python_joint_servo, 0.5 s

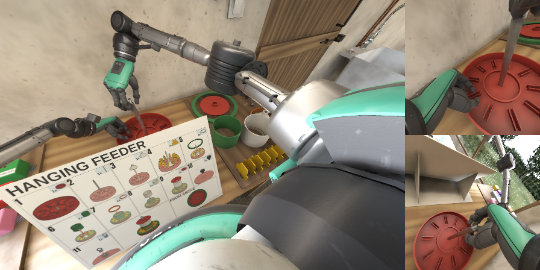R joints 86 12 -74 44 113 -99 -93, 532 -34 194, -2 2 -100, -63 78 3, 23, tips 15 28 124, 24 65 125, 6 66 125, -10 40 66, -22 39 59. L joints 73 34 -92 72 101 -33 6, 568 46 28, -22 -36 -91, -87 48 2, 6, tips 15 -32 124, 16 -61 125, 6 -44 74, -10 -40 66, -22 -39 60. Torso joints 320. Base. Head -31 50. Camera 88 -40 518, 50 -33 -80, -52 -85 3
right.servo_j([1.501, 0.204, -1.285, 0.769, 1.975, -1.731, -1.627])
right.gripper.move(0.023)
right.move_thumb(0.015, 0.028, 0.124)
right.move_index(0.024, 0.065, 0.125)
right.move_middle(0.006, 0.066, 0.125)
right.move_ring(-0.010, 0.040, 0.066)
right.move_little(-0.022, 0.039, 0.059)
left.servo_j([1.280, 0.589, -1.606, 1.257, 1.755, -0.585, 0.096])
left.gripper.move(0.006)
left.move_thumb(0.015, -0.032, 0.124)
left.move_index(0.016, -0.061, 0.125)
left.move_middle(0.006, -0.044, 0.074)
left.move_ring(-0.010, -0.040, 0.066)
left.move_little(-0.022, -0.039, 0.060)
torso.move(0.320)
base.move(0.000, 0.000, 0.000)
head.move(-0.549, 0.878)

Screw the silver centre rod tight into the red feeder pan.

right.servo_j([1.499, 0.205, -1.284, 0.769, 1.975, -1.727, -1.621])
right.gripper.move(0.012)
right.move_thumb(0.015, 0.033, 0.124)
right.move_index(0.024, 0.060, 0.125)
right.move_middle(0.007, 0.060, 0.125)
right.move_little(-0.021, 0.039, 0.059)
left.gripper.move(0.005)
left.move_index(0.015, -0.062, 0.125)
left.move_little(-0.021, -0.039, 0.060)
